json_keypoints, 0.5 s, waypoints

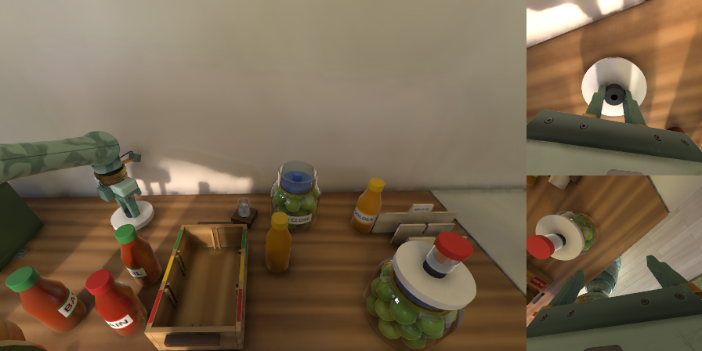R 425 -233 278, 0 0 -100, 0 -100 0, 110. L 396 609 38, 0 0 -100, 0 -100 0, 31. Base. Head 29 37. Camera 168 42 525, 70 38 -61, 48 -88 0
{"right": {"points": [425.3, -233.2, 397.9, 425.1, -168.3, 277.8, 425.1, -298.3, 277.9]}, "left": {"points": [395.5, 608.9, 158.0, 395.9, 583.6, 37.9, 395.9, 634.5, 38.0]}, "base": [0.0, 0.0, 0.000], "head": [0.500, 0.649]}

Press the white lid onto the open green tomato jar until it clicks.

{"right": {"points": [424.7, -233.6, 398.0, 424.6, -168.6, 278.0, 424.6, -298.6, 278.0]}, "left": {"points": [425.5, 559.8, 240.6, 426.0, 549.9, 120.6, 426.0, 569.9, 120.6]}, "base": [0.1, 0.0, 0.000]}
